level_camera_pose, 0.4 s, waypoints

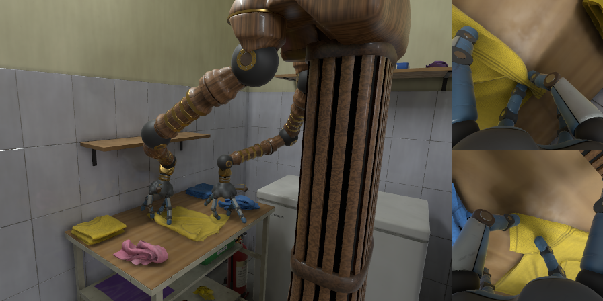R 2 572 1306, 0 100 0, -73 0 -69, 47, tips 0 -33 178, 146 0 157, 0 34 178, -146 0 158. L -346 565 1269, -21 95 -21, -63 -30 -72, 1, tips 0 12 181, 116 0 177, 1 -8 182, -115 0 177. Base. Camera 592, 0 17 98, 100 -3 0
R500643577500600500427500431047t500500500i500500500m500500500r500500500 L414641567479595479437470428001t500500500i500500500m500500500r500500500 B500500500

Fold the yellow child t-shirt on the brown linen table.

R500643576500600500427500431048t500499501i499500500 L413641567477594476438467429000t500487493m499516491
